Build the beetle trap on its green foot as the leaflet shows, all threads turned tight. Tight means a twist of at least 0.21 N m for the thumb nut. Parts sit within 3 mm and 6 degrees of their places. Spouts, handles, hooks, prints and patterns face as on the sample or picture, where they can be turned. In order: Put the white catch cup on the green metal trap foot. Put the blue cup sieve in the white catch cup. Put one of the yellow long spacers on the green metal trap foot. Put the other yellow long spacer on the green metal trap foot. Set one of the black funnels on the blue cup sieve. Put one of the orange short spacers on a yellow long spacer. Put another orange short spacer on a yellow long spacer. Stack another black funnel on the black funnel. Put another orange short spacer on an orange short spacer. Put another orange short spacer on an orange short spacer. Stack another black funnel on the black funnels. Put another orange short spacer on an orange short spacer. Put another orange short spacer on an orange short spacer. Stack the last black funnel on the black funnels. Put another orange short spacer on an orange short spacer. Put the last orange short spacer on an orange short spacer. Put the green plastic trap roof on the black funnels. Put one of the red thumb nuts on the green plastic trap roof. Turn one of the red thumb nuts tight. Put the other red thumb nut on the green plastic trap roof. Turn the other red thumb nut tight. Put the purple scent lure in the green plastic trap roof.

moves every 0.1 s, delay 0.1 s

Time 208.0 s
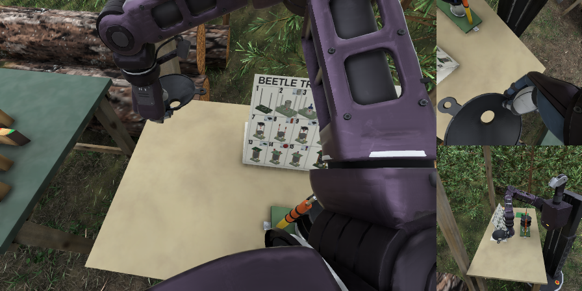C557 R471581329507580560491560421000t512536603i521543605m505544605r491535547l482535543e530512320

R494480487501500499500e493478487
R497490493e495487491
hold
hold
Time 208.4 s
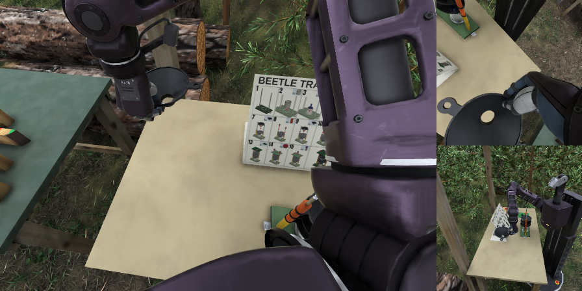C557 R470576326507579560491561421000t512536604i521543605m505544605r491535547l482535543e528507316

hold
hold
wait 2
B497496500
B493489500
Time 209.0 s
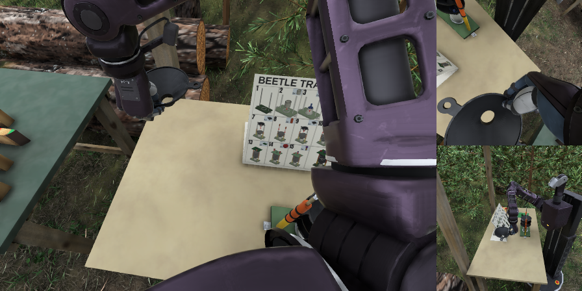C557 R470576326507580560491561421000t512536604i521543605m505544605r491535547l482535543e529507316

B487481500
B482474500
B477468501
R501499499 B473462501
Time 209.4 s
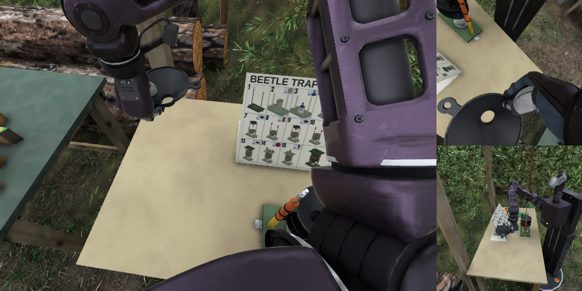C557 R470576326507579560491561421000t512536604i521543605m505544605r491535547l482535543e531506315

Rt508537473i493478487r500501500 B469456500
B467451500
B464447501
B461444501
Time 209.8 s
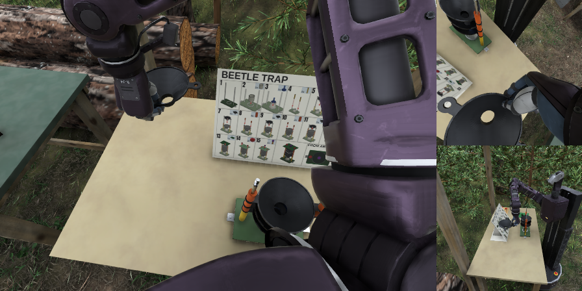C557 R470576326507579560491561421000t512536603i520543605m505544605r491536547l482535543e532507315

B460443500
B460443500
B461443501
B461443501
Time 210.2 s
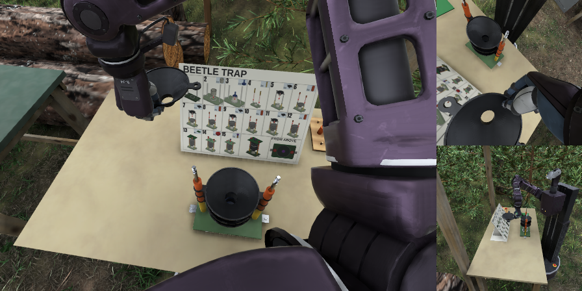C557 R470576326507579560491561421000t512536603i520543605m505544605r491536547l482535543e531507316

B462446501
B464449500
B468454500
B471458500
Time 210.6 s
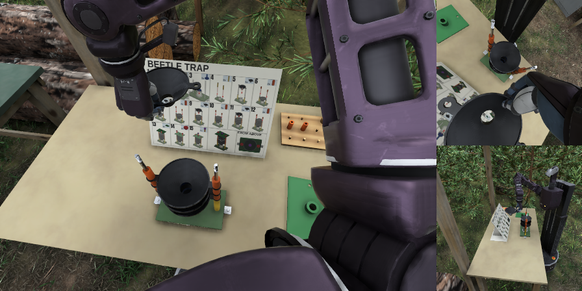C557 R469576326507579560491561421000t512536603i520543605m505544605r491536547l482535543e530507316

B476465501
B480471501
B485478500
B490485500
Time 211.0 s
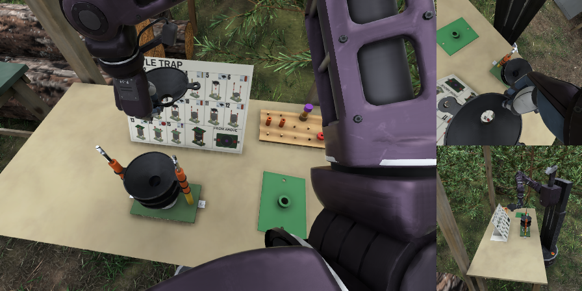C557 R469576326507579560491561421000t512536603i520543605m505544605r491536547l482535543e528507316

B495493500
hold
hold
hold
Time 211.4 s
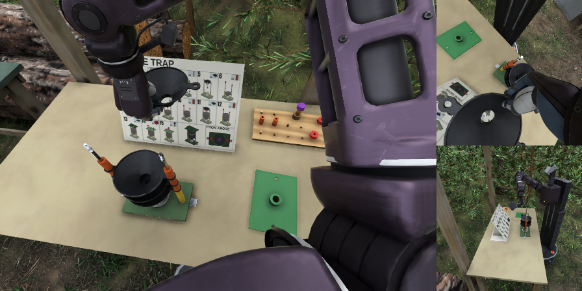C557 R469576326507579560491561421000t512536603i520543605m505544605r491536547l482535543e527507316

hold
hold
hold
hold
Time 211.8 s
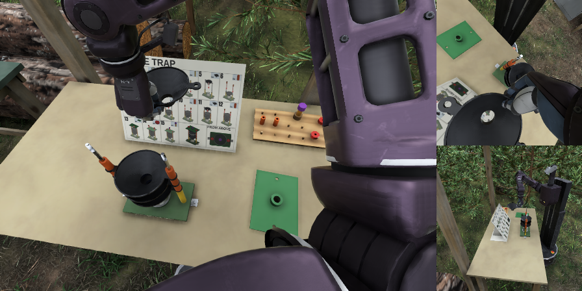C557 R470576326507580560491561421000t512536603i520543605m505544605r491536547l482535543e528507316

R496497492
R493494484501500500500
R487491469503501500500
R482490455504501499500
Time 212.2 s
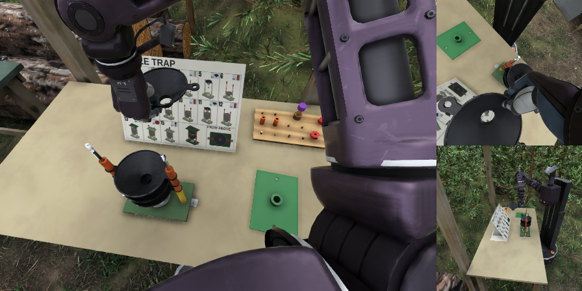C557 R468575322507579561491561421000t512536603i520543605m505544605r491536547l482535543e525504314

R477494444505501499500e467479475
R475501439505501499500e460481470
R476510441505501500500e458489471
R479516449504501500500e461503482
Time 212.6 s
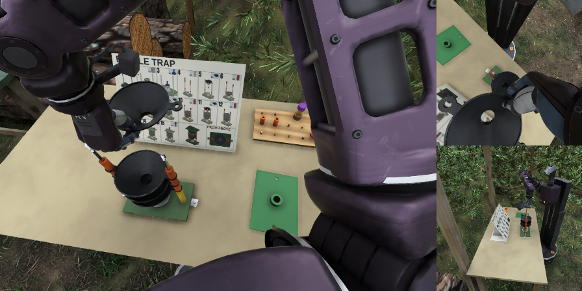C557 R459573301509574566491567426000t512536603i520543605m505544605r491536547l482535543e510498304

R485515464503501500500e470512494
R491511477t509537474i493477486m498478484e480515501
R496505489e491509503
R499502496
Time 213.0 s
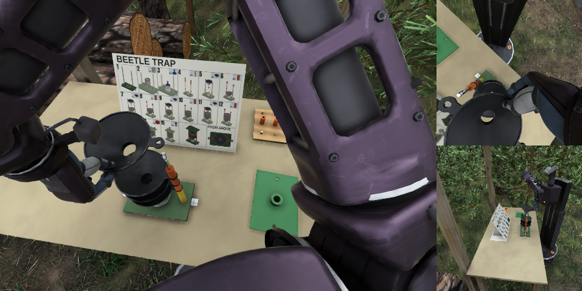C557 R454578288510572569490570429000t512536604i520543605m505544605r491536547l482535543e501502302

hold
hold
hold
hold
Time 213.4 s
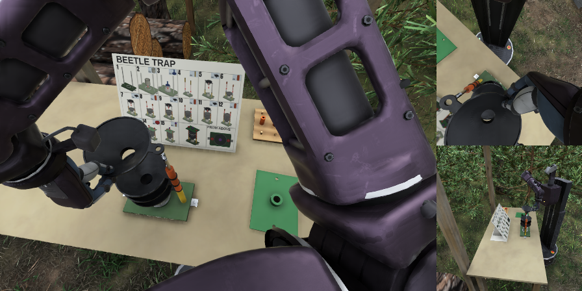C557 R454579288510572569490569429000t513535604i520543605m505544605r491536547l482535543e501502302

hold
R500500500
hold
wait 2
R500503500
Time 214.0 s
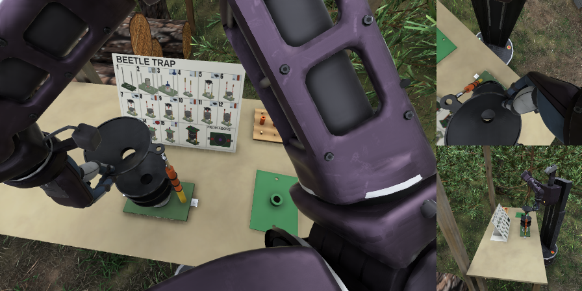C557 R454579288510572569490569429000t513535604i520543605m505544605r491536547l482535543e501502302

R500507501e499509506
R500509501499501500500e499513510
R500508501e500513510
R500507501e499511508
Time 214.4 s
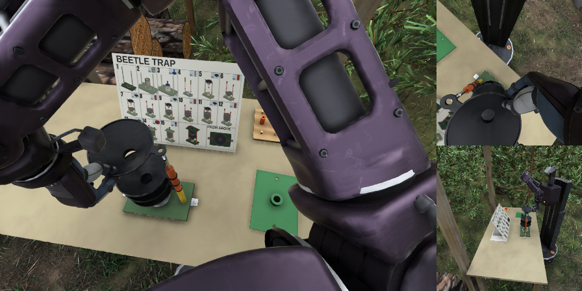C557 R454582288510573568489569428000t513535604i520543605m505544605r491536547l482535543e501506305

R500507500e499510507
R500508499e498510506
R500509499e498511506
R500506499e498508504
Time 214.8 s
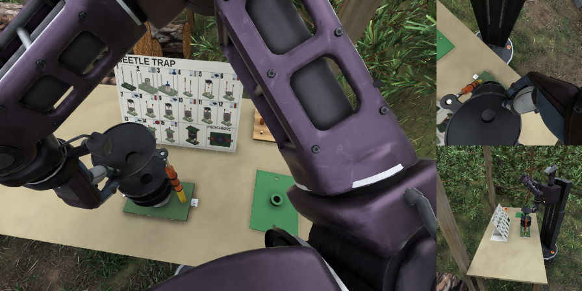C557 R454585289510573568489569428000t513535604i520543605m505544605r491536547l482535543e500510308

hold
R500500499t508537474m498479485
hold
hold
R500503499498500501500
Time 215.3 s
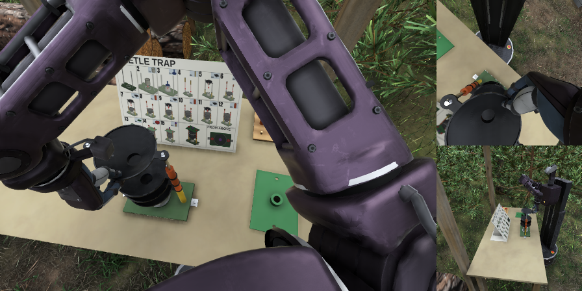C557 R454586289510573568489569428000t513535604i520543605m505544605r491536547l482535543e500512309

R500506499496500501500e504513510
R499507499495500501500e503518512
R499506499496500500500e503517511
R500505499497500500500e503514509
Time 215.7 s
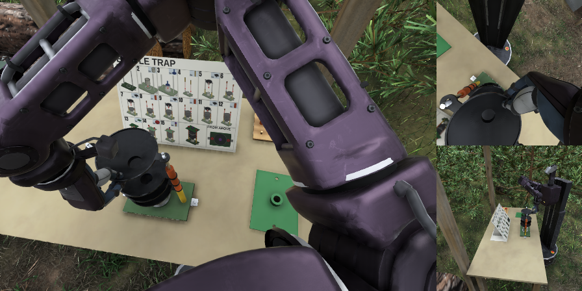C557 R454588288510576564489565425000t513535604i520543605m505544605r491536547l482535543e501517312

R501505499497500500500e503513508
R501505499e502513507
R500506500e500512505
Re499508503
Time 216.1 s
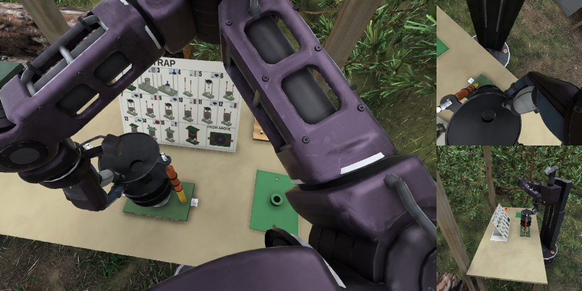C557 R454590288510578561489562422000t513535604i520543605m505544605r491536547l482535543e502522315

hold
hold
hold
R500505499
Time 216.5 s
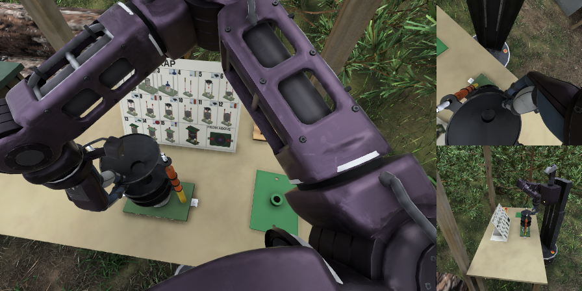C557 R454591289510578561489562422000t513535604i520543605m505544605r491536547l482535543e502523316

R500510499e499510503
R500514499e498515504
R499515499e498519505
R499514499
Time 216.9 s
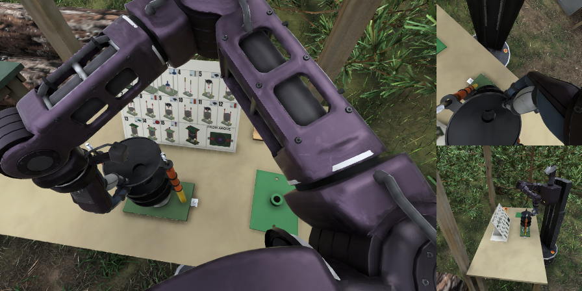C557 R454596289510578561489562423000t513535604i520543605m505544605r491536547l482535543e501528317

R500511499
R500506499
hold
hold
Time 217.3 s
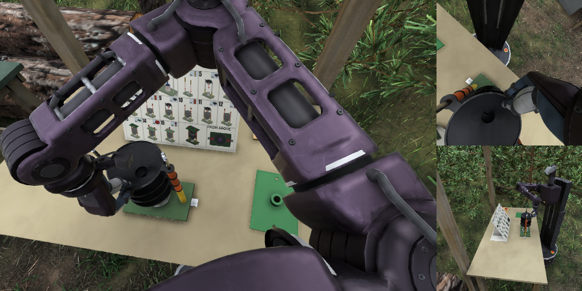C557 R454599288510578561489562423000t513535604i520543605m505544605r491536547l482535543e500531317

hold
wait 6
Rt503521490i496487494m499489494
Rt499500500i500499500m500499500
Rt500498500i500502500m500502500
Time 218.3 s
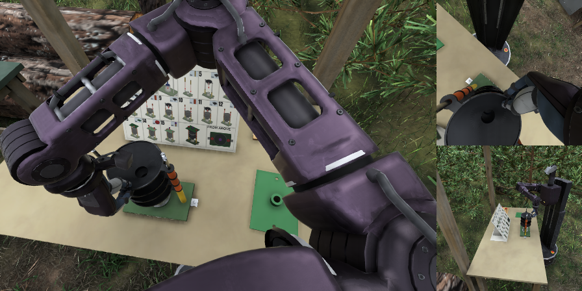C557 R454599288510578561489562423000t513534604i521543605m504544605r491536547l482535543e500531317

Rt500497500i499504500m501504500
Rt500491500i500511500m500511500r500500501l500500501
Rt500477499i500523499m500523499r500498503l500498504
Rt500480500i500520500m500519500r500498505l500499503
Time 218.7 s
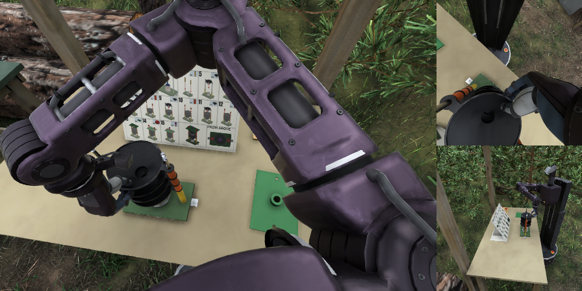C557 R454599288510578561489562423017t512525604i521554606m505555605r491535548l482535544e500531317

Rt500487500i499513500m500512500r500499503l501498504
Rr500500502l500500503
Ri499500500r500500502l500500501
Rl500500501
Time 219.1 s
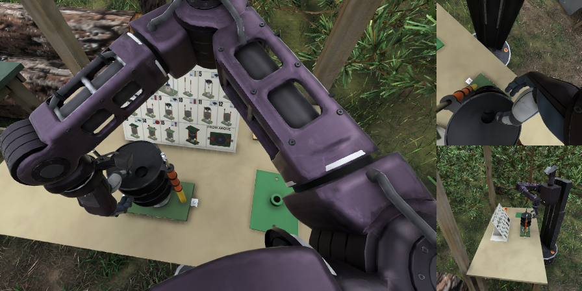C557 R454599288510578561489562423043t512512604i520567606m505567605r492534552l481534548e500531317

Rr500500502l500500501
Rr500500502
hold
R500497496r500500502l501500501
R499491492
R499481489500503500500
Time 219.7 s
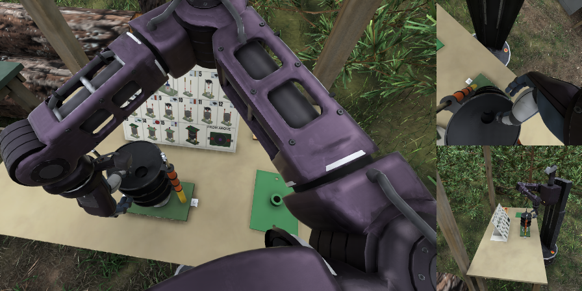C557 R454598287510578562489562423042t512512604i520567605m505567605r492534555l482534549e500530317

R500472488499508500500l500499501
R503463493497515500500e508472495
R507458502495525499500e518458493
R510454510493532498500e526450490
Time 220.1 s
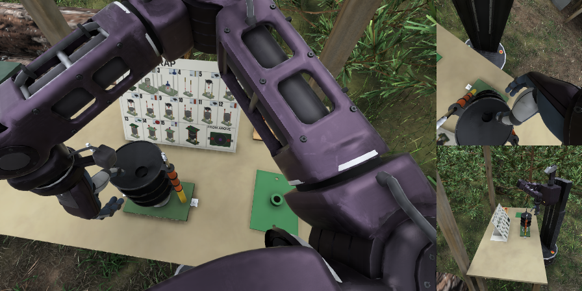C557 R456584285522580555473559424042t512512604i520567605m505567605r492534556l482533550e503519315

R512452513493535498500e531449486
R512453514493536499500e533457487
R513458514493536500500e534471493
R517467517493537500500e537484500
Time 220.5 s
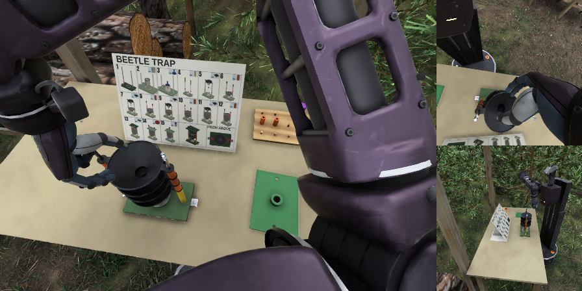C557 R461566290544584530440553440042t512512604i520567605m505567605r492534556l482533550e516502310

R522479521493537501500e541492505
R527494524493536502500e545498508
R530508526494536503500e550508512
R533520528494536504500e554514512
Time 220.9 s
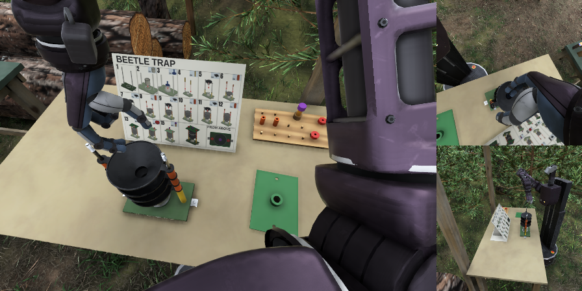C557 R472562298549587497416546473042t512512604i520567605m505567605r492534556l482533550e534501313

R535526529495536505500
R536529529495536506500
R536529529496536506500
R537530529496536505500
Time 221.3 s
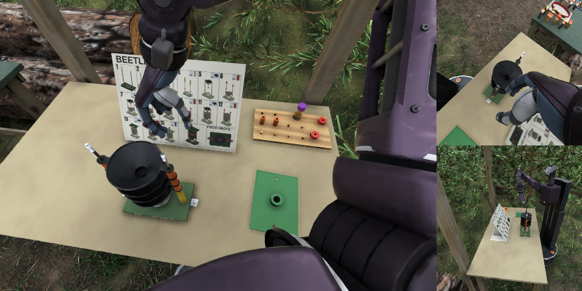C557 R485574309533589469409539515042t512512604i520566605m505567605r492534556l482533550e557509315

R537530529496536505500e556535496
R538531528497536506500e559546493
R539531528500536507500e558553487
R539530528502536507500e554549479
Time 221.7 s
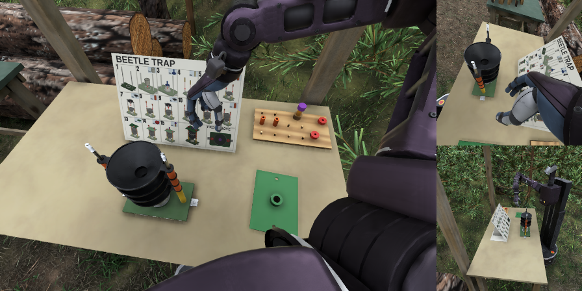C557 R500586320506589455424533556042t512512604i520566605m505567605r492534556l482533550e579525312

R538530527503536506500e547542474
R537529526504537506500e539537471
R536529525504537506500e534534470
R536529525504536506500
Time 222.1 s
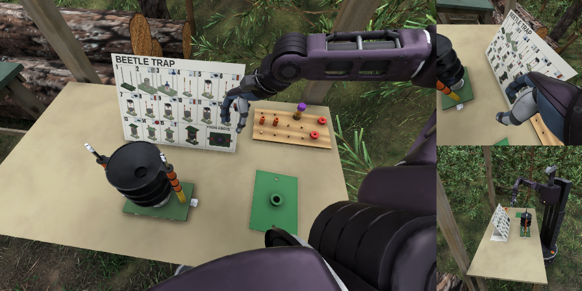C557 R514598332476590464459525588042t512512604i520566605m505567605r492534556l482533550e596541301

R537530526504536506500
R537531526504536506500
R537532526505537505500
R536531526506537503500
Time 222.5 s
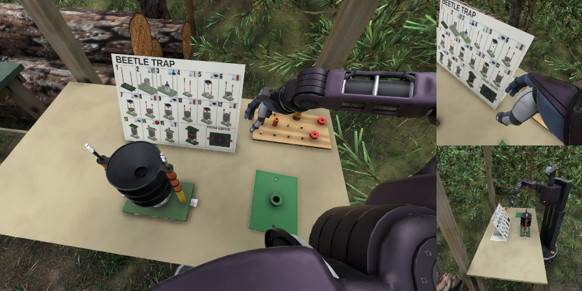C557 R529611343455588486506518598042t512512604i520566605m505567605r492534556l482533550e603549292

R535530526507536501500
R534531526508537500500
R533531526508537499500
R532530525508537499500e486512519
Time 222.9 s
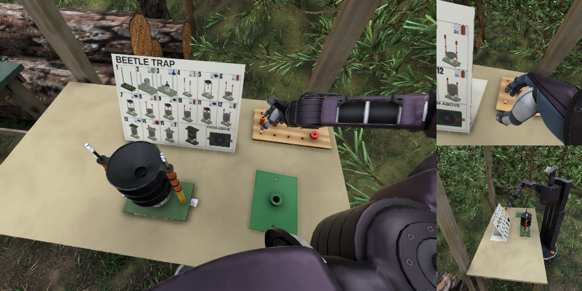C557 R543623354455588518552510585042t512512604i520566605m505567605r492534556l482533550e601552295

R532530526508537499500e482518522
R530529525508535499500
R527526523507532499500
R521520518506525499500
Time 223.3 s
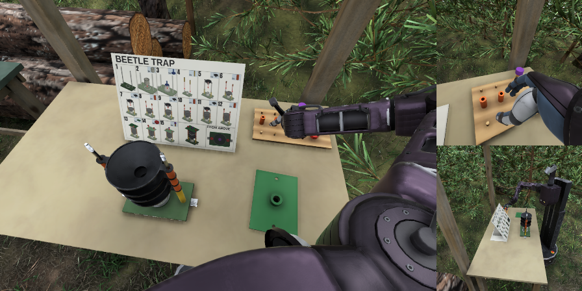C557 R557634364471584545585502552042t512512604i520566605m505567605r492534556l482533550e594558303

R513514512504517500500
R506508507502510500500
hold
R500500500
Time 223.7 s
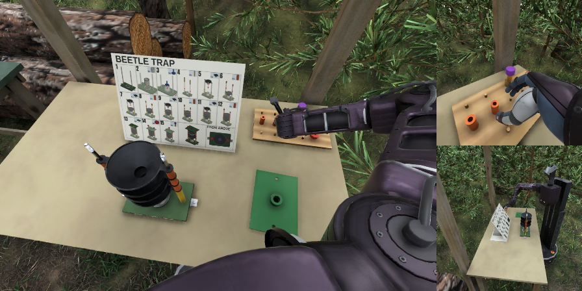C557 R561638368479583552593501537042t512512604i520566605m505567605r492534556l482533550e590561306

hold
hold
R498504502t500505500i500495500m500495500
R496510506500500499500
R495516510t500505500i500495500
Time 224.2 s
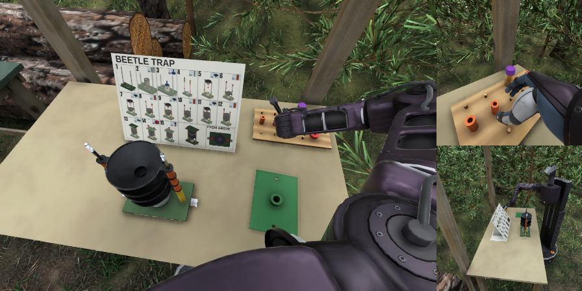C557 R561640369479583552593500537036t512515604i520563605m505563605r492534556l482533550e589562307

R494520512t500504500i500495500m500495500e487515507
R494518511t500504500i500495500m500495500e488517505
R495514507t500504500i500495500
R498506503t500504500i500495500m500495500
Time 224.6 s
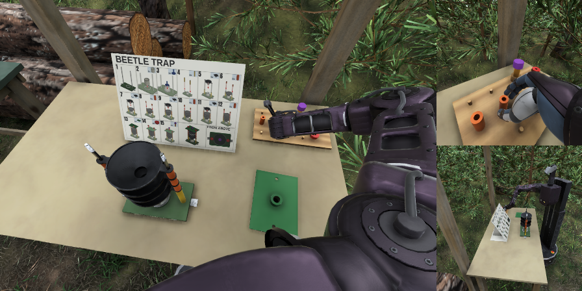C557 R559647373479583552593500537026t513519604i520557605m505558605r492534556l482533550e584568310

R499502501t500504500i500495500m500495500
Rt500504500i500494500
Rt500505500i500494500m500495500
Ri500494500m500495500
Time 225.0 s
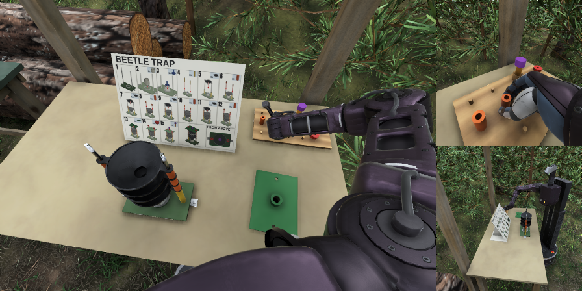C557 R559648374479583552593500537016t513524605i520551606m505553605r492534556l482533550e583568310

Rt500505500i500494500m500495500
Rt500501500i500498500m500499500
R499498499t500506498i500498499m500499499r500500499l501500499
R499491499t501511497i499496498m500497498r500500497l501500498
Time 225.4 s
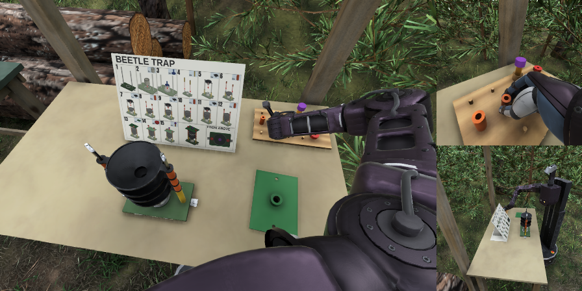C557 R559648374479583552593500537013t513524605i520548606m505551606r492534556l482533550e584568310

R499482499t501514495i499494497m500495497e509496494
R497469497500497500500t501512496l501500498
R492459492500493499500i499493498m500494498r500500498l501500498
R480457482500483499500r500500498
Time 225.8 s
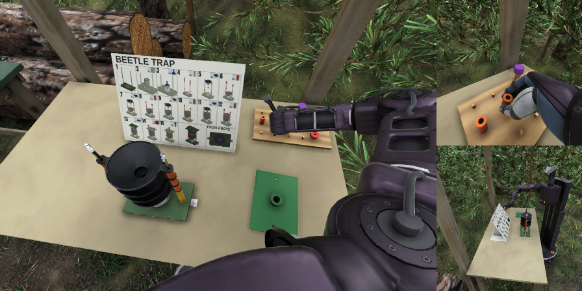C557 R557637373478583551591500541010t513527604i520548605m505551605r492534553l483533548e589564306

R469461472500472499500r500500498l500500498
R463466466500465499500
R461467465500463500500t501512497m499493497r500500498l500500498
R460466465499462500500
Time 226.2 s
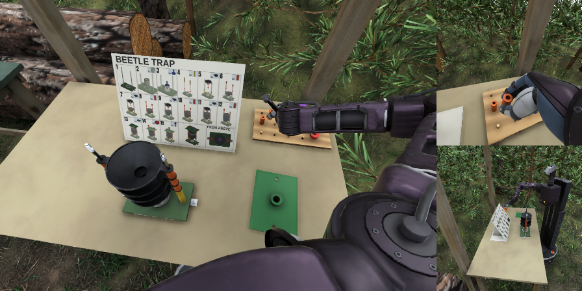C557 R544623361460584537567499575010t513526604i521547606m506550605r492534551l482533546e598557298

R459465465499462499500
R458465465499462499500m500494497r500501498l500501499
R457466464500462500500
R457465464500461500500
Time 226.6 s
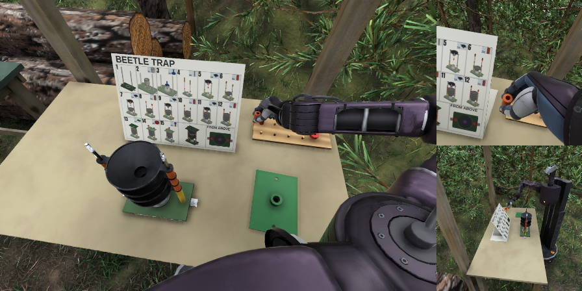C557 R527609346448585512521499598010t513526604i521547606m505550605r492534549l482533544e604552291

R456464464500461499500
R455464464500461499500t502512496r500501499l500501499
R455465464500462499500
R455465464500462500500
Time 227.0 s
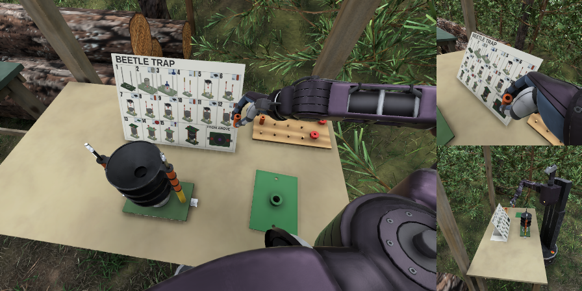C557 R510595331451586485470499595010t513526604i521547606m505550605r492535548l482534543e602550293

R456466465500462500500
R456466465500462500500
R455467465500461499500
R454469464500462499500e458478539
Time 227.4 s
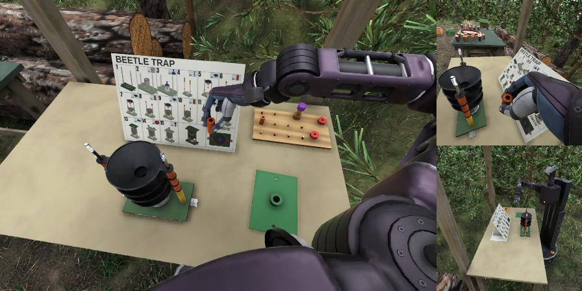C557 R494582316466587463426499567010t513526604i521547606m505550605r492535547l482535543e592548305

R454474464500463500500e454476538
R459481467501467500500e451484533
R465488470500471500500
R475493478500479500500
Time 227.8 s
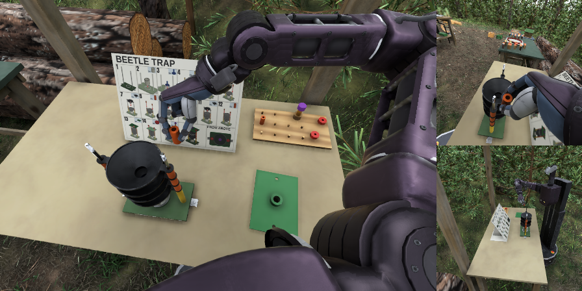C557 R479574303487587453404500527010t513526604i521547606m505550605r492535547l482535543e574541319

R484497486500487500500
R493499493500494500500
R497500497
hold
